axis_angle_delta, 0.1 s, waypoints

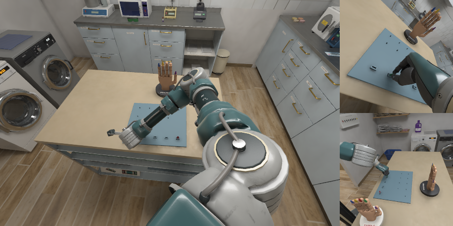R 459 -221 45, 3 -6 -100, 56 -82 6, 0, tips 15 38 124, 17 52 126, 7 43 72, -10 40 64, -21 39 58. Base. Camera 104 -59 717, 41 -44 -80, -73 -68 0

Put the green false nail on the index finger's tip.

position: 0.0 0.0 0.0; thumb: 0.2 1.2 -0.4; index: 0.2 -0.8 -0.4; middle: 0.0 0.0 -0.1; ring: 0.0 0.0 -0.1; little: 0.1 0.0 -0.2
base: 0.0 -0.1 0.0
